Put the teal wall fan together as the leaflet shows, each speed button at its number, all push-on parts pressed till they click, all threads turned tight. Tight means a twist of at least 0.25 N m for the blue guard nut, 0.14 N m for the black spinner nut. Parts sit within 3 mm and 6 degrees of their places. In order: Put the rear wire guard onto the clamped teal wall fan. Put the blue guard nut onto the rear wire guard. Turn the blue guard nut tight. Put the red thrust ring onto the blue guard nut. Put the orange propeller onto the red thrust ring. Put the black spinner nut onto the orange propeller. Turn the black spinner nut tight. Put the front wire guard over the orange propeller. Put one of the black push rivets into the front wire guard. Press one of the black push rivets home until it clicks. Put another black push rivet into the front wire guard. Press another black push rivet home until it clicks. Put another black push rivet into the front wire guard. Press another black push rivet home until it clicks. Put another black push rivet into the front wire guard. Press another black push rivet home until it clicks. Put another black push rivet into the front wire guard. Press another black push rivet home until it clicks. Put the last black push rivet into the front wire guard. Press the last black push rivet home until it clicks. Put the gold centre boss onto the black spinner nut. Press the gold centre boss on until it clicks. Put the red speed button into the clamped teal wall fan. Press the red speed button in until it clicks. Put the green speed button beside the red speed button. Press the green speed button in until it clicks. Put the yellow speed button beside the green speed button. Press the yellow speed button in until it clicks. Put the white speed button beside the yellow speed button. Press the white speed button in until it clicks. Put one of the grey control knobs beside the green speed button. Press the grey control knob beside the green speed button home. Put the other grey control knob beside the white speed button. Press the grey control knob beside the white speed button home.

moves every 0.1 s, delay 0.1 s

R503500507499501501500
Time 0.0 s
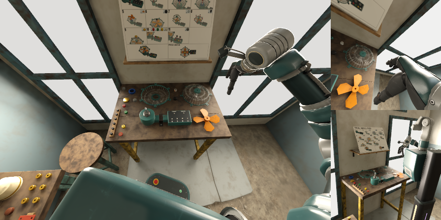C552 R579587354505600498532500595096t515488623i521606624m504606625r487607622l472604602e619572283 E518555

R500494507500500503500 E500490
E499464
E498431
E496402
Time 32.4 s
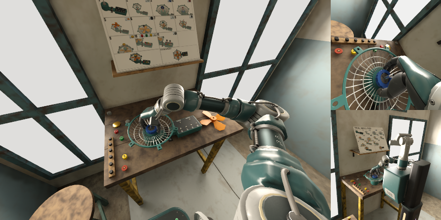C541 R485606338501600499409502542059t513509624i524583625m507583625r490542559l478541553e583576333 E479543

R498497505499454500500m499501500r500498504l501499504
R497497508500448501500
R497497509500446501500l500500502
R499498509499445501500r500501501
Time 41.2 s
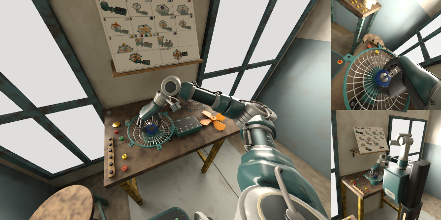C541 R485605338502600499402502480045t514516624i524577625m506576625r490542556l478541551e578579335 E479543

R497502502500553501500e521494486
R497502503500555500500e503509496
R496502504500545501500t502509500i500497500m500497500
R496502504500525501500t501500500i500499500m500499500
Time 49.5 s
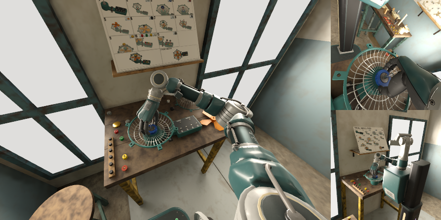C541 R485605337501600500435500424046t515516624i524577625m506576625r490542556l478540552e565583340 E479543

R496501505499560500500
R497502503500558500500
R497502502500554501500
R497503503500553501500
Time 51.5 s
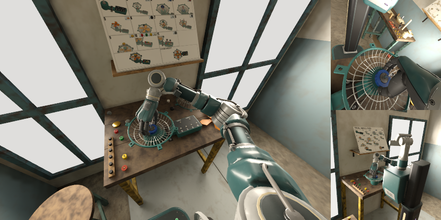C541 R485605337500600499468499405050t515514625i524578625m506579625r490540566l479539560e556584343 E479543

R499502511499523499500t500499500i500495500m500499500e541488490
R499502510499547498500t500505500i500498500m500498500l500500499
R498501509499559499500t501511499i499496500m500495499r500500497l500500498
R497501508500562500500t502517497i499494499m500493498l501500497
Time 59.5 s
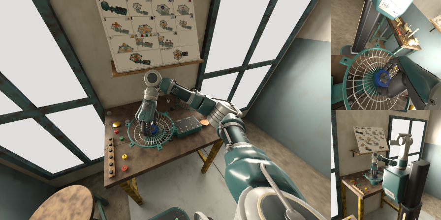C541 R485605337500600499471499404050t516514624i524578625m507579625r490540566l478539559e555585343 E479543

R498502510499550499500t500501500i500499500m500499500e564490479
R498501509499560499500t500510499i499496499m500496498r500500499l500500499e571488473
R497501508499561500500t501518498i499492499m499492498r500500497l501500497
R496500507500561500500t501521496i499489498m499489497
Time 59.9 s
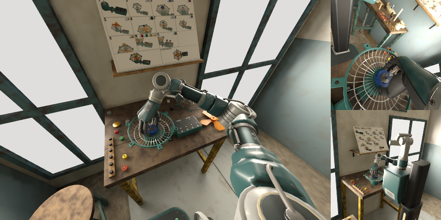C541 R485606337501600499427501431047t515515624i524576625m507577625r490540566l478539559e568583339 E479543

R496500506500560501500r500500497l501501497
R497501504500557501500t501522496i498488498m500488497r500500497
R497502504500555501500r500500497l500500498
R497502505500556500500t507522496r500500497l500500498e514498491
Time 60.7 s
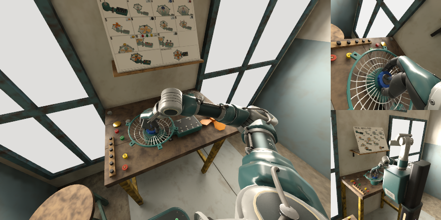C541 R485606337502600500410502543046t510514624i525573625m507578626r490540560l479540554e583580333 E479543

Ri500501500m500500499
Rt499499500i501501500m500502499
Rt500496500i501506501m500505500r500500501l500500501
Rt502495500i500509500m500505500r500500502l500500502
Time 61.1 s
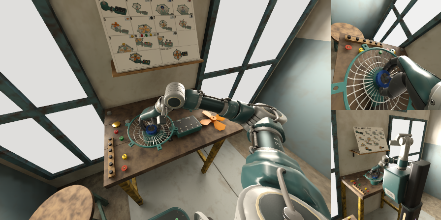C541 R485606337501600500403501526049t510513624i524576625m507578625r490540561l479540555e583580332 E479543

Rt503497500i500510500l500499504
Rt503500500i499505500r500500502l501499503
Rm500502501r500500502l500500502
Rt502501501l500500501
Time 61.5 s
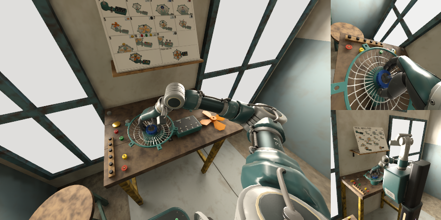C541 R485607337501600500403501526059t513510624i524585625m507582625r491540564l479539558e583580332 E479543

Rm500503501r500500502l500500501
Rt501500500
Ri499500501
R498499503499493499500i500499501m499503501
R498497506498479499500i500499500m499503501
R498497508498467499500
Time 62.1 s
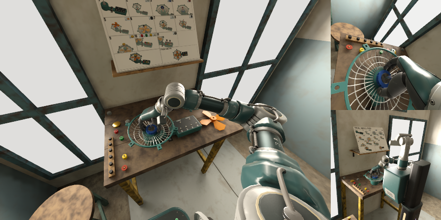C541 R485606337501600500403501523059t515510624i523585626m506583625r491540566l479539559e583580332 E479543

R498497508499462500500i500499499
R498498506499469500500t500505500i500497500m501495500
R498498506499483500500i500495500m501495499
Rt500505500i500495500m501494499
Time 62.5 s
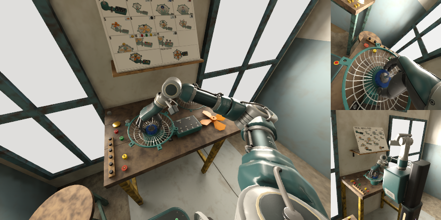C541 R485606337503600499404502474055t515512624i524582625m506582626r491540566l479539559e577581335 E479543

Rt500504500i500495500m500494500
Rt500499500i500495500m500495500
Ri500495500m500498500
Rt501505500i500498500m500498499
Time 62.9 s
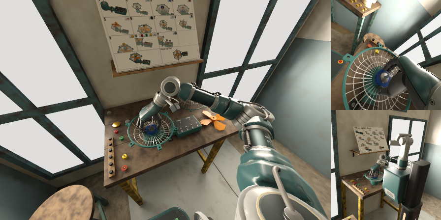C541 R485606338503600499404502472048t515514624i524577625m506577626r491540566l479539559e577581335 E479543

Rt501517498i499494499m500493498r500501498l500501498
Rt502527495i499488498m499488497r500500497l501500497
Rt502529493i499486497m499486496l501500497
Rt503529493i499484497m500484496r500500497l501501498
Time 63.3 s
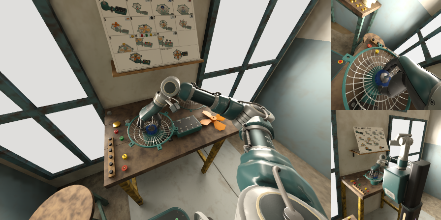C541 R485606338503600499404502472045t514516624i524576625m506576625r491540564l479539558e577581335 E479543

Rr500500497l501500498
Rl500500498
Rr499500497l500500498
hold
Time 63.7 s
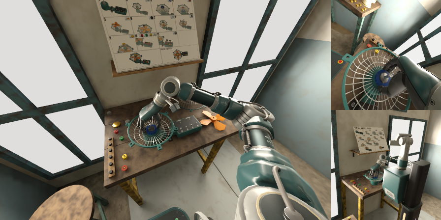C541 R485606338503600499404502472044t515516624i524575625m507575625r491540561l479540555e577581335 E479543

Rr500501497l500501498
hold
R498499505500503500500
R498500505500508500500r499501499l500501499
R498500505500513500500
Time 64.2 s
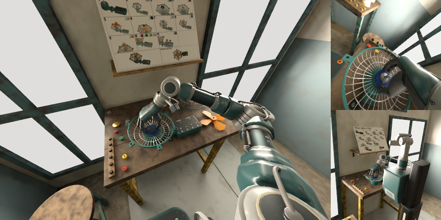C541 R485606337503600499404503474044t514516624i525575625m507575625r491541557l479541552e577581335 E479543

R498500505500514501500
R498500506500514501500t507530493r500501499
R498500506499515500500t510530493i497486497l500500499
R497500506499513500500
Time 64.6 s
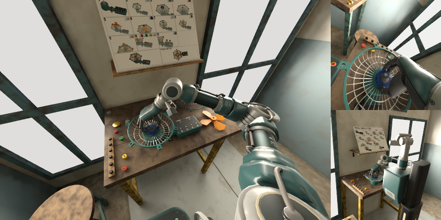C541 R485606337502600499400502491043t508517624i526574625m507575625r490542556l478542552e579581334 E479543

Rt515530493r500501499
R498499506500504500500
Rt518531492m498485495
hold
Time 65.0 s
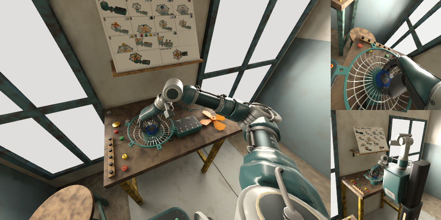C541 R485606337502600499400502498043t507517624i525573625m507575625r490543556l478542551e580580334 E479543

Rt511517498i498492499m499491498
R498499504t501502500i500499500m501499500
Rt500499500i500501500m501501500
R499499504t500499500i500502500m501502500
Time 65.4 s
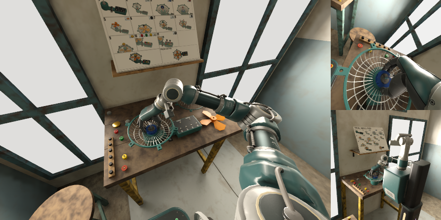C541 R485606337502600499400502499045t505515624i526573626m507576626r490543556l478542551e580580333 E479543

R499498504t501499500i500503500m500502500
Rt501498500i500503500m500503500
Rt505494500i499508500m500507500r500499502l500499501
Rt507495501m500507500r500498506l501498505
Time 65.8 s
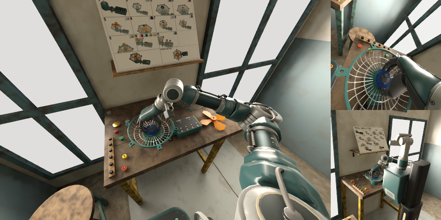C541 R485606337503600498400503500051t506513624i526577626m507579626r490543556l478542551e581580333 E479543

R498494504t507498501i499505500m499503500r500499504l501499504
R498485503i499501500r500498504l501498504
R498477502t503501500r500499505l500499504
R498472502
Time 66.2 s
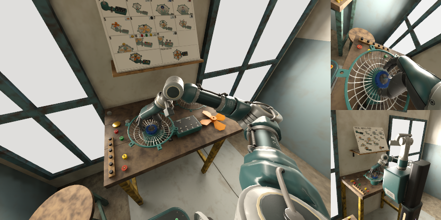C541 R485602337503600498400503500059t514509625i524583626m506584626r490540561l479539556e580579334 E479543

R498472503500499500500t501501500r500501503l500501503
R497475503499498499500
R497482503499497499500r500500501l501500501
R497490503
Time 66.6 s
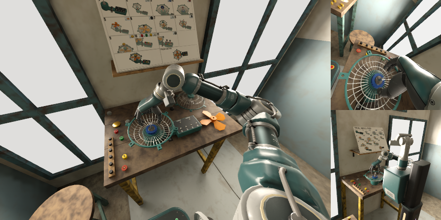C541 R485592336504600498400504499058t515510625i524583626m506584626r490540565l478539559e578576336 E479543

hold
hold
R497497503
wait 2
R496496504
R496495505
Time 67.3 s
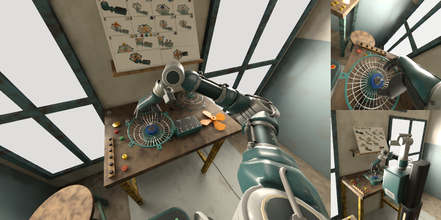C541 R485591337504600498400504498058t515510625i524583626m506584626r490540566l479539560e577575337 E479543

hold
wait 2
Rt500499500i499501500
Rt500495501i498506501m499491498
Rt500488500i495514500m499473483
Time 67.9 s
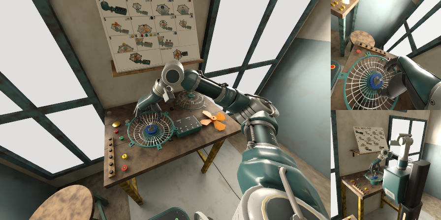C541 R485590337504600498400504498059t515510625i523584626m506583626r490540566l479539560e577575337 E479543

Rt501482499i494518498m499465464
Rt501483498i494515497m501473455
Ri498508498m500488470
Rt500496499i498503499m501497490
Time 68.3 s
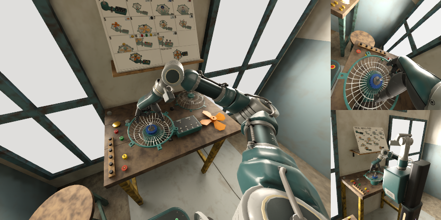C541 R485590337504600498400504498070t515490624i517604624m506545582r490540566l479539560e577575337 E479543

Rm500500496
hold
Rm500500497
hold
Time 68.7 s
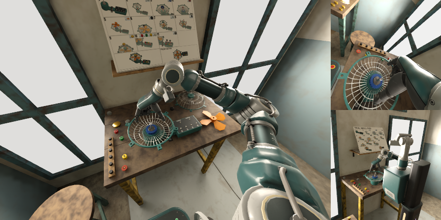C541 R485590337504600498400504498072t515488623i515606623m506544575r490540566l479539560e577575337 E479543

Ri500498501
R493498499500504500500t500506501i500487502
R486498493500510500500t500511502i500482498
R477499485500519499500t500512501i500486496
R470500479500526499500t500510499i500490488
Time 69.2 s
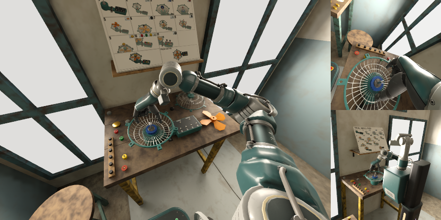C541 R482591335505600498400505507055t515496625i515589624m506544574r490540566l479539560e576574337 E479543

R466502474501532498500t500510493i501489485
R465504471501534498500t500511486i501490488
R465506469502536498500t500511484
R466509467502537499500t500511489i500497499e425462519
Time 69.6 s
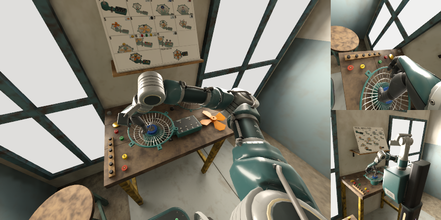C541 R470593323508600497413508549033t516511615i516575608m506544574r490540566l479539560e563571343 E479543

R469512465502537499500t499501500i500497499e417447513
R474516463502537500500t500505501i501491498m500500498r500500498l500500498e410435503
R480521462503536500500t501502498i500499500m501500500r499500500l499500500e403433491
R484525462504536501500t501501496r500500501l500500501e398438479
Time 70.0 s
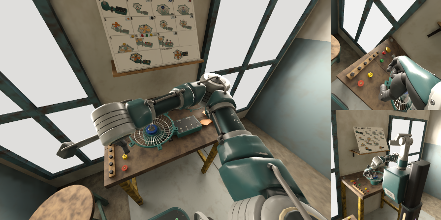C541 R460600307507600499454505588022t516519609i517569606m506544573r490540565l479539559e530555348 E479543

R488528469504535502500m500500501r500500501l500500501e404447470
R492529479503533503500t500501499i500499500e418460467
R495532493500529504500t500507499i501494498m500500498r500500498l500500498e439470470
R497536505498526504500t500502500i500501500m499500500r500501500l501500500e456483478
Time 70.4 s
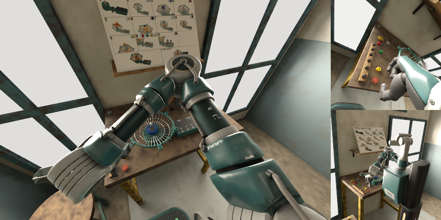C541 R459611299503600502496498600021t516521606i517570607m506544574r490540565l478539559e508542341 E479543

R497536510498519504500m500500501r500500501e468501487
R496532507498511502500m500500501r500500501e474515493
R496522503e477510492
R496511500
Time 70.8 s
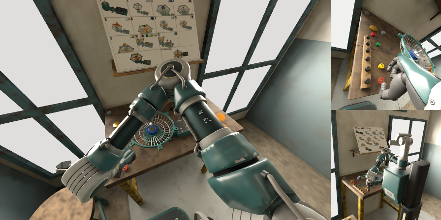C541 R459622302500600501514499599022t516521606i517572607m506543574r490540566l479539560e505546341 E479543

R496505498
hold
hold
R497505498
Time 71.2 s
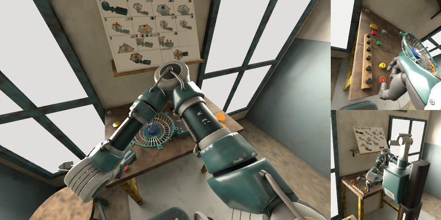C541 R459623302500600501514499599022t516521606i517573607m506543574r490540566l479539560e504548341 E479543

R497509496e478504492
R498512495498501500500t501505500i501496500e478511492
R497512496e479513493
R497509497i500496500e477508490
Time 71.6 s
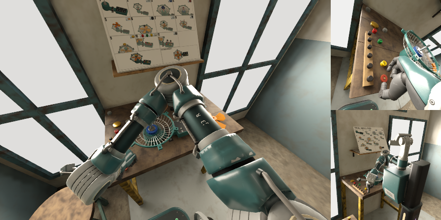C541 R459626301500600500515500599017t517524606i517570607m506543574r490540566l479539560e504553342 E479543

R497506497t500502500i500496500
R497503498499500499500i500496500
Rt500502500i500496500
Rt500503500i500496501
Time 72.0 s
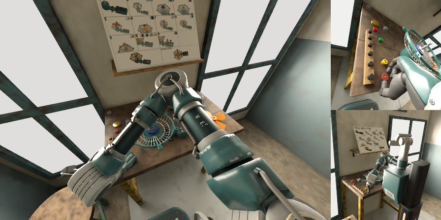C541 R460627300500600499514501599013t517527606i517566607m506543574r490540566l479539560e504554342 E479543

Rt500503500i500496500
Rt500503500i500495500
Rt501503500i501495500
Rt500500499i500498499
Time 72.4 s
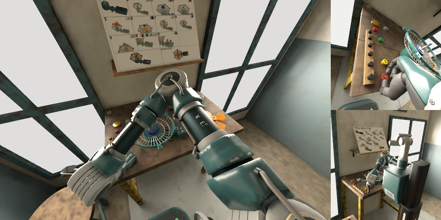C541 R460626300500600499514501599009t517529607i518562608m506543574r490540566l479539560e504554342 E479543

Rt501503498i501496497m500500498r500500498l500500498
R496504499t500506497i501494496m500500497r500500497l500500497
R496499499m500500497r500500497
R496491499m500500497r500500497l501500497e477483487
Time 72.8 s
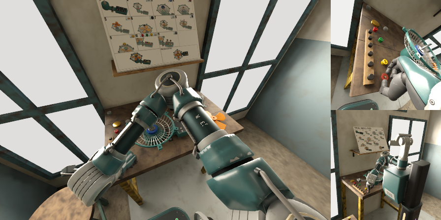C541 R460626300500600499514501599008t518530607i518562608m506543572r490540564l479539557e504554342 E479543

R497480497500501500500m500500497r500500497e477473486
R497471494500502499500m500500497r500500497l501501498e476469484
R499464492501503499500m500500497r500500497l500500498e477467483
R502461492501503499500e478459479
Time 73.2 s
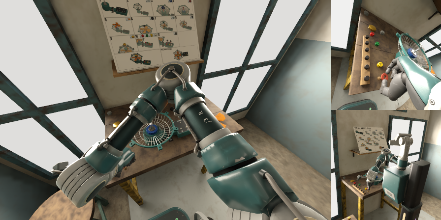C541 R460615299501600501516499599008t518530607i518562608m506544568r490540560l479540554e505546341 E479543

R507461499501503499500m500500497r500501497l500500498e489449480
R511464511e505440480
R516468527e527432480
R521471539498499501500m500501498r499501499l500501499e547432479
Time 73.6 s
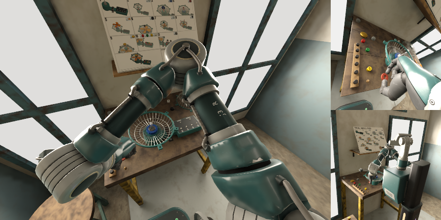C541 R465601301502600503518497598008t518530607i518562608m506544565r491541557l479540552e510534339 E479543

R524474547e560440478
R525477551497498501500e567461482
R524480551497498501500m500501499r500502499l500501499
R522483549497498501500
